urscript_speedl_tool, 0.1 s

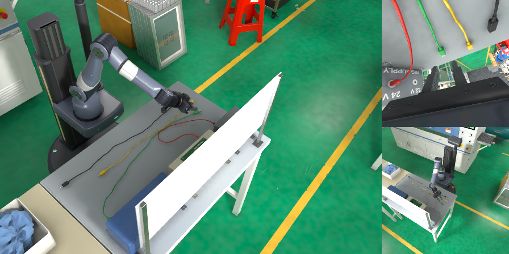R 87 1280 1226, 63 67 40, -54 0 84, 31. Base. Camera 1345, 5 76 65, 100 -6 0

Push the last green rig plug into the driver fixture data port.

speedl(in_tool([0.006, -0.003, 0.030, 0.00, 0.00, 0.00]), a=5)
rq_move(183)
set_base([0.000, 0.000, 0.00])
